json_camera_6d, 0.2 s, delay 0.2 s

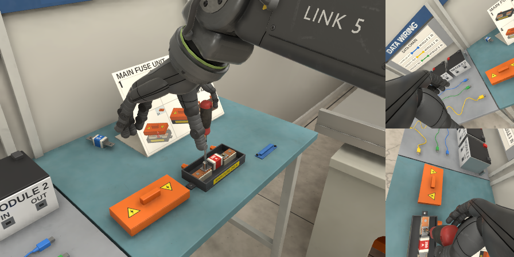R 36 -55 880, 38 76 53, -91 41 7, 41, tips 13 13 104, 17 67 105, 3 67 105, -10 67 102, -23 69 92. L -34 7 422, 1 86 52, 89 23 -40, 81, tips 13 10 103, 18 -89 104, 3 -90 105, -11 -90 102, -24 -88 86. Base. Camera 648, -1 -86 -51
{"right": {"position": [0.036, -0.055, 0.880], "rotation": [0.162, 0.506, -0.847, -0.910, 0.409, 0.070], "gripper": 0.041, "thumb": [0.013, 0.013, 0.104], "index": [0.017, 0.067, 0.105], "middle": [0.003, 0.067, 0.105], "ring": [-0.010, 0.067, 0.102], "little": [-0.023, 0.069, 0.092]}, "left": {"position": [-0.034, 0.007, 0.422], "rotation": [0.465, -0.460, 0.756, 0.885, 0.232, -0.403], "gripper": 0.081, "thumb": [0.013, 0.010, 0.103], "index": [0.018, -0.089, 0.104], "middle": [0.003, -0.090, 0.105], "ring": [-0.011, -0.090, 0.102], "little": [-0.024, -0.088, 0.086]}, "base": [0.000, 0.000, 0.000]}

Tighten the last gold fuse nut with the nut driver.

{"right": {"position": [0.037, -0.055, 0.880], "rotation": [0.941, 0.170, -0.294, -0.313, 0.770, -0.556], "gripper": 0.042, "thumb": [0.013, 0.012, 0.104], "index": [0.017, 0.067, 0.105], "middle": [0.003, 0.067, 0.105], "ring": [-0.010, 0.067, 0.102], "little": [-0.023, 0.069, 0.092]}, "left": {"position": [-0.034, 0.007, 0.422], "rotation": [0.465, -0.460, 0.757, 0.885, 0.233, -0.402], "gripper": 0.081, "thumb": [0.013, 0.010, 0.103], "index": [0.018, -0.089, 0.104], "middle": [0.003, -0.090, 0.105], "ring": [-0.011, -0.090, 0.102], "little": [-0.024, -0.088, 0.086]}, "base": [0.000, 0.000, 0.000]}
